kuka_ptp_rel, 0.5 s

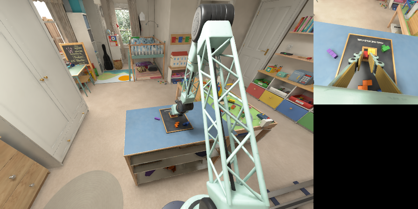R joints 12 47 128 -13 -33 1, 813 -128 76, 61 0 -79, 0 -100 0, 27. Torso joints 154. Camera 65 193 816, 77 -15 -62, -19 -98 0

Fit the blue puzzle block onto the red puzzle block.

PTP_REL {A1 8.86, A2 -3.26, A3 3.18, A4 -18.71, A5 2.66, A6 3.88}
GRIP(53.7)
